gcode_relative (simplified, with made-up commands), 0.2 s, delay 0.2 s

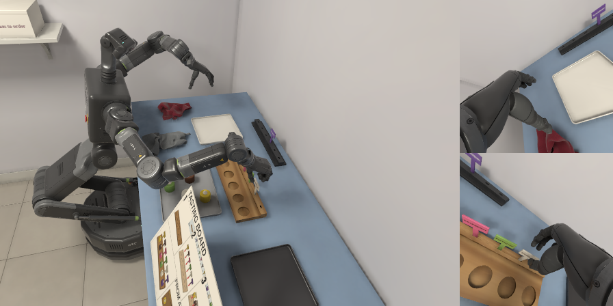R 523 -633 934, 4 0 -100, 99 -13 4, 26, tips 15 26 124, 24 67 125, 6 68 126, -10 40 66, -22 39 60. L 504 -9 1021, 0 0 -100, -100 0 0, 96, tips 15 12 123, 21 -106 124, 4 -106 125, -13 -107 122, -28 -104 102. Base. Camera 42 -1312 1770, 34 67 -66, 91 -40 7

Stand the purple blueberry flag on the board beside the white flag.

T1 G91 G1 X14.6 Y16.4 Z1.2 A0.0 B0.0 C0.0 S25.9
